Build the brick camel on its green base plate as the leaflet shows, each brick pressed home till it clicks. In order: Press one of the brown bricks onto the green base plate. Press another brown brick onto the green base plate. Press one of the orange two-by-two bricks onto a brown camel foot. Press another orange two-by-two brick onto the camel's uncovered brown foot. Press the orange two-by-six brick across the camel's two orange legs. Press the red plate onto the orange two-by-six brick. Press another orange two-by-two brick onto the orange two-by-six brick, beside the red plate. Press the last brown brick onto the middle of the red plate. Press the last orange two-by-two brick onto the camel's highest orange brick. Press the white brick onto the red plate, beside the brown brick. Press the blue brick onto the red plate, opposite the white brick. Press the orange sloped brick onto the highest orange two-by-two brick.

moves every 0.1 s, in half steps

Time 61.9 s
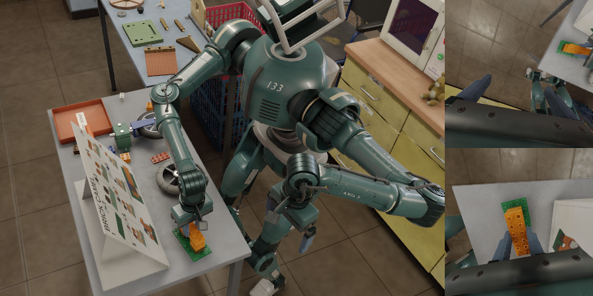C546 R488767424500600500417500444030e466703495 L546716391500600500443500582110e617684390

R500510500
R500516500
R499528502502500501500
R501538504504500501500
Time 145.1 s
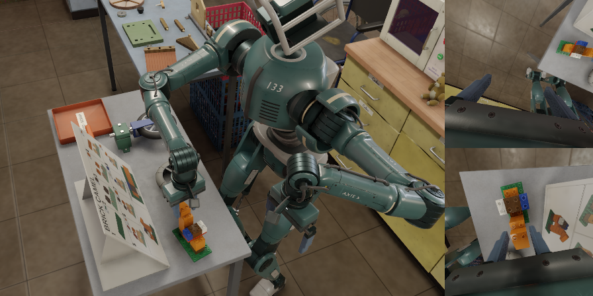C546 R482755432500600500418500443043e457699503 L546716391500600500443500582110e617685390

R500486500
R499468502
R498444508
R497426516500500500511
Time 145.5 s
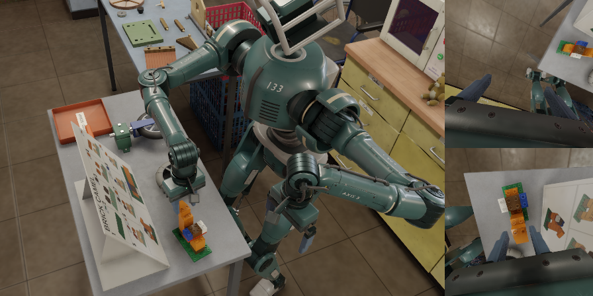C546 R482748433500600500418500443043e456695503 L546716391500600500443500582110e617685390

R495418528
R495422542500500500522
R493440556
R492460565
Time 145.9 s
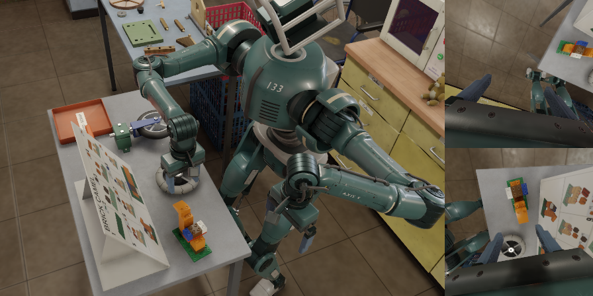C546 R481732441500600499418500443070e451688510 L546716391500600500443500582110e617685390

R493480555
R496492534
R499500516
hold
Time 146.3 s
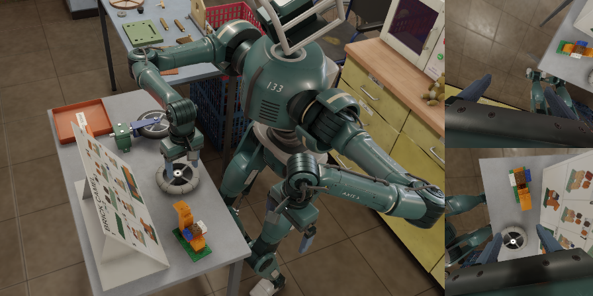C546 R480730449500600500418500443070e447687516 L546716391500600500443500582110e617685390

R500502500
hold
hold
hold
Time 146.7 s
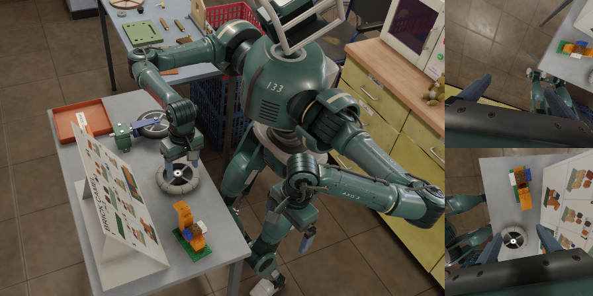C546 R480730450500600500418500443070e447687516 L546716391500600500443500582110e617685390

hold
hold
hold
hold
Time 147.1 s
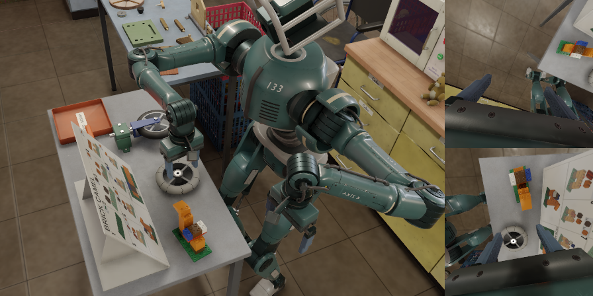C546 R480730449500600500418500443070e447687516 L546716391500600500443500582110e617685390

done
